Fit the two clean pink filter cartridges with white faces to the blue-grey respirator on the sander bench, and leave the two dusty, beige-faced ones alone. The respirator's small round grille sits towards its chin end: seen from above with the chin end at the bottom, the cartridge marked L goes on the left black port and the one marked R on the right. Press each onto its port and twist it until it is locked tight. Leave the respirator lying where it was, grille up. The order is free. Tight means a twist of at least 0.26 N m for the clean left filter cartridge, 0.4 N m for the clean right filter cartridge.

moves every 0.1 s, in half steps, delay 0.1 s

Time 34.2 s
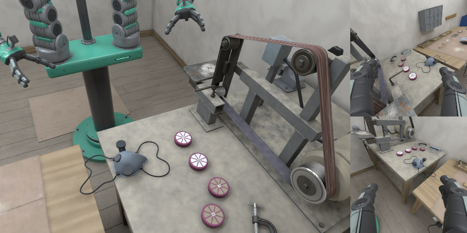C544 R384643440583549472475486404126t500425646i512574647m488574647e297577506 L521611490499527404404528509126t500575645i512426647m488426647e502570613

hold
R508502496t500506500i500494500m500494500
R522506494500502500500t500512500i500489500m500489500
R540512489502504501500t500511500i500489500m500489500
R558518485502506501500t500508502i500494501m500494501
R577524479502506501500t500497500i500500499m500500499
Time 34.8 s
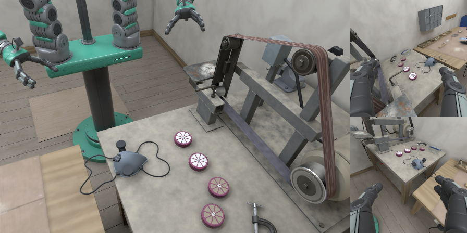C544 R391645437582549470473487405107t500437646i512562647m488562647e301579501 L521610490499527404404528509126t500575645i512426647m488426647e502570613

R595528474504508501500t500499499i500499499m500499499
R604532471504510501500t500500498
R609534472504510501500t500506501i500495501m500495501
R609536472504510501500t500520502i500485502m500485502
R610534470503510502500t500501500i500501500m500501500
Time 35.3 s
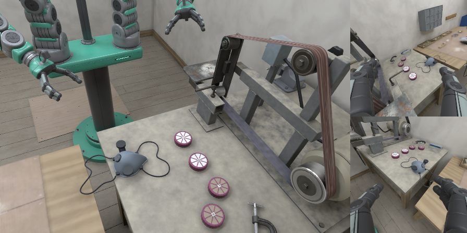C544 R414653431579551467467490406102t500439646i512559647m488559647e313583487 L521610490499527404404528509126t500575645i512426647m488426647e502570613

R610534470502510501500t500495498
R610534470502510501500
R608534469502512501500t500496499
R608534469503512502500
R609534472504512501500
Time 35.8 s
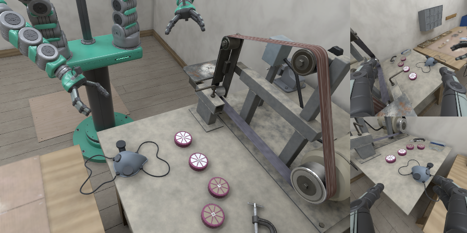C544 R442661422576554463460492409105t500438645i512561647m488561647e337590471 L521610490499527404404528509126t500575645i512426647m488426647e502570613

R607534468502512501500
R608534469502510501500
R610534470503510500500
R608534469503512500500
R607536468502512501500
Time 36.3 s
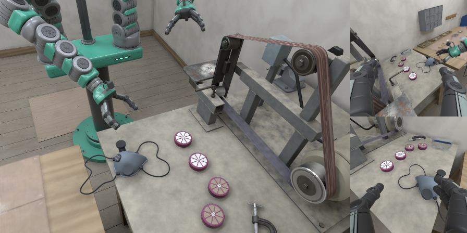C544 R470670415572556459453496412106t500438645i512561647m488561647e367595462 L521610490499527404404528509126t500575645i512426647m488426647e502570613

R608536469502512501500
R608534467502512501500
R607534468502512501500
R608532469502510501500
R599528472502510501500
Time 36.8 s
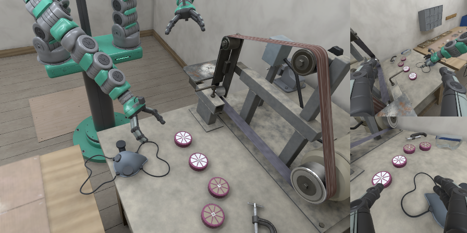C544 R498679406567559455446498416106t500438645i512561647m488561647e403600463 L521610490499527404404528509126t500575645i512426647m488426647e502570613

R583524473502508501500
R571518480501506498500
R561514480501506498500
R547514487
R534510487500504500500
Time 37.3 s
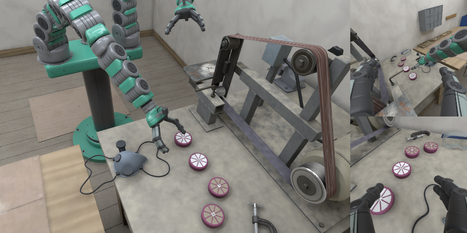C544 R518685401564560452441499419106t500438645i512561647m488561647e434605466 L521611490499527404404528509126t500575645i512426647m488426647e502570613

R530504489
R530506489500502500500
R529508491
R530514497503502500500
R532512496
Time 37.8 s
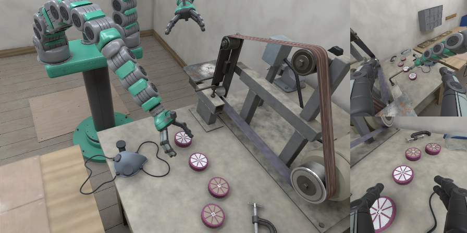C544 R524687398563560451439499420106t500438645i512561647m488561647e440608467 L521610490499527404404528509126t500575645i512426647m488426647e502570613

R540510489502502501500
R546516484502504501500 L500500500
R551524480502506501500
R540520482
R525520486 L500500500
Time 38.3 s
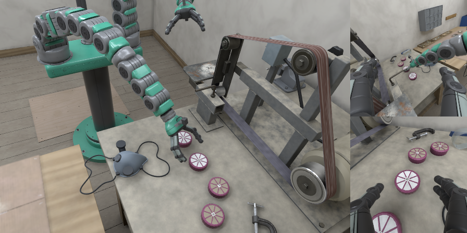C544 R535691395561562451437500422106t500438645i512561647m488561647e449620465 L521611490499527404404528509126t500575645i512426647m488426647e502570613

R511512491
hold
R500500500
hold
Rt500504500i500499500m500499500
R504502498t500510500i500493500m500493500
R509508494t500513500i500488500m500488500
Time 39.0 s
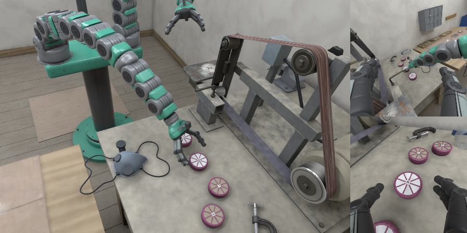C544 R537693394561561450437500422103t500440645i512560647m488560647e450623464 L521610490499527404404528509126t500575645i512426647m488426647e502570613

R515516489t500509500i500488500m500488500
R519524487t500505500i500488500m500488500
R517530490t500503500i500488500m500488500
R512528494t500504500i500495500m500495500
R505522496t500506500i500495500m500495500
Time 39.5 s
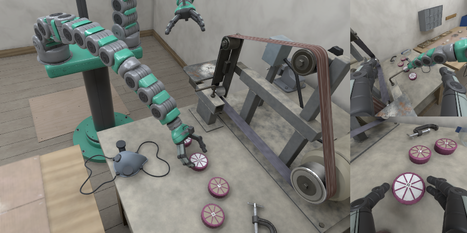C544 R540698391561562451437500422075t500451646i512544647m488544647e452630462 L521610490499527404404528509126t500575645i512426647m488426647e502570613

R501522498t500499500
R501516498t500514499i500486498m500485498
R500510500t500529496i500477496m500475496
Rt500537492i500473494m500472494
Ri500474495
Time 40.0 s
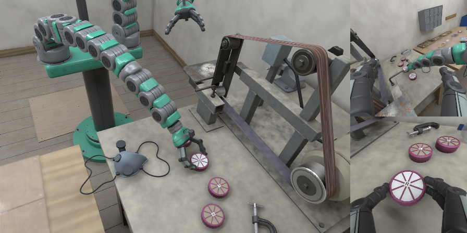C544 R541701391561561450437500422069t500453645i512539646m488540646e453633462 L521610490499527404404528509126t500575645i512426647m488426647e502570613

Rt500537491i500472494m500470493
Rt500535493i500473495m500471494
Rt500533493i500475495m500472494
Rt500531494i500476496m500473495
R500500500t500530494i500477496m500474495
R500490500t500530495
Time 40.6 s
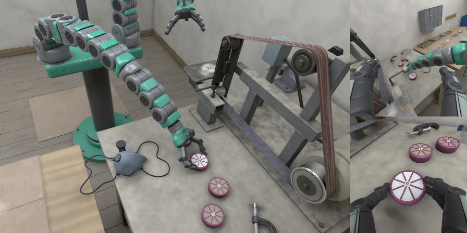C544 R541700391561561450437499422067t500454645i512537646m488540646e453633462 L521610490499527404404528509126t500575645i512426647m488426647e502570613

R492466497t500529495i500479496m500474495
R482444494503496500500t500527496i500483497m500475495
R458436487502490501500t500525496
R435440478500486500500t500524497i500485498m500477496e430434464
R424448472500484500500e422442461
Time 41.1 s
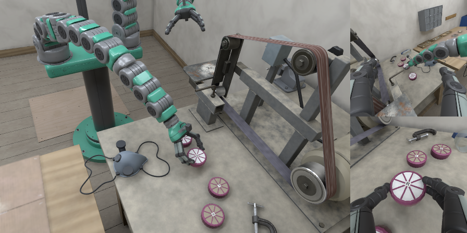C544 R535690389563562453440500420067t500454645i512536646m488541647e448625460 L521610490499527404404528509126t500575645i512426647m488426647e502570613

R427460475500484500500t500523497e424460462
R445466480501486498500e436476469
R462482488503490500500
R482492494502494501500
R492496497500496500500
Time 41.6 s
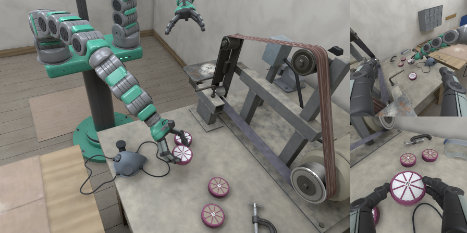C544 R521682384568562460449500414067t500454645i512536646m488541647e431615453 L521610490499527404404528509126t500575645i512426647m488426647e502570613

L500500500
hold
hold
hold
R492498497500498500500
R480498493500496500500
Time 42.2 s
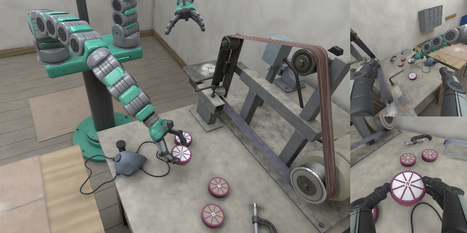C544 R521682384568561461450500413067t500454645i512536646m488541647e430615452 L521610490499527404404528509126t500575645i512426647m488426647e502570613

R459498485498490499500e455500480
R439498478498484496500e438500470
R420498474498480496500e424496462
R409496469498478496500e413498457
R405496468497478498500e405506454
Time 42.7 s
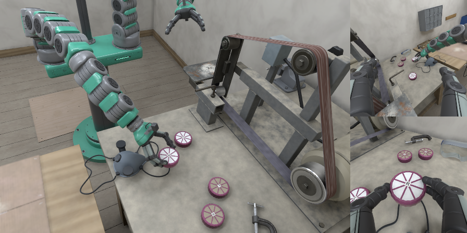C544 R507681380574560468460499408067t500454645i512536646m488541647e419615447 L521610490499527404404528509126t500575645i512426647m488426647e502570613

R404496466497478498500e403514453
R406498470498478496500
R406500470498480496500
R409502469500482497500
R420504474500482497500
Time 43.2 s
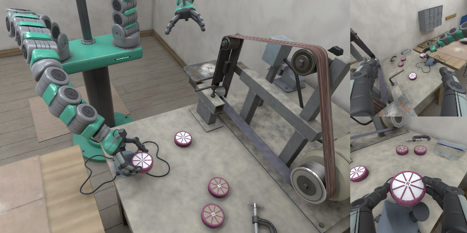C544 R483681372580557479476497403067t500454645i512536646m488541647e395618436 L521610490499527404404528509126t500575645i512426647m488426647e502570613

R444512482
R468520489501492498500
R491522496
R497518498
R499510502
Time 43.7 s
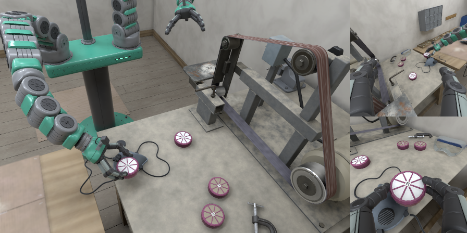C544 R473684369582556485484497401067t500454645i512536646m488541647e383623429 L521610490499527404404528509126t500575645i512426647m488426647e502570613

R498506503500504500500
R501504506500518500500
R501504508502532501500
R503502510502546501500
R503504510502556501500 L500500500
